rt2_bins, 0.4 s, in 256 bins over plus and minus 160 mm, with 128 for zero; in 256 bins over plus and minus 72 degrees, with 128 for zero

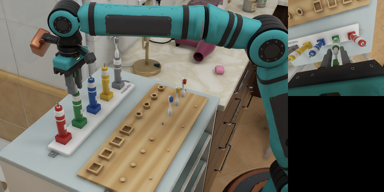R 672 465 151, 0 0 -100, -21 98 0, 27. Camera -32 1012 735, 51 -64 -58, -78 -63 1

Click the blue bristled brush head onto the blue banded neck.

0 128 128 148 128 128 128 193
